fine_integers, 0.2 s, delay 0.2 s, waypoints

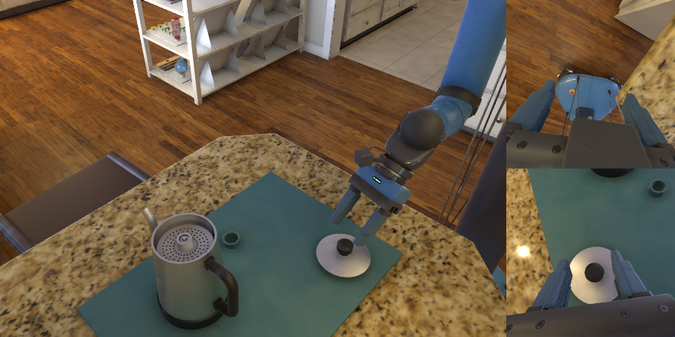R 514 -323 1014, 58 -30 -76, -46 -89 0, 54. L 528 62 981, 0 0 -100, 0 -100 0, 94. Base. Camera 1061 -221 1629, -66 -37 -66, -48 88 -1
51371,-32253,101443,27253,-6601,10046,5427,52842,6184,98135,-31415,-1,5,9400,0,0,0

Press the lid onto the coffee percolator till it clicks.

51272,-32283,97737,27265,-6593,10029,4578,52823,6182,98168,-31415,0,2,9400,16,8,2
